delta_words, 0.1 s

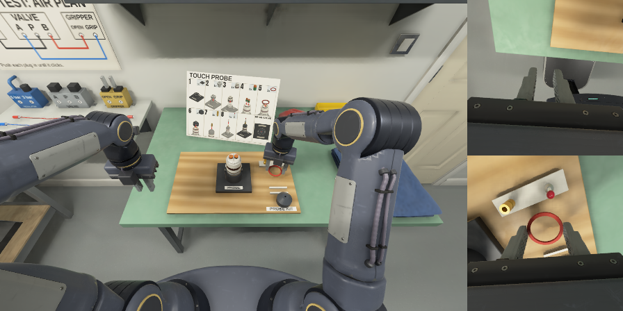R 169 631 474, 0 100 0, 96 0 -28, 54. L -258 492 305, 0 100 -1, 100 0 1, 25. Base. Head 0 49. Camera 683, 0 76 66, 100 0 0

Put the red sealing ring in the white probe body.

R left 16 up 50 near 1 close 10 L right 0 B500500500 E501500
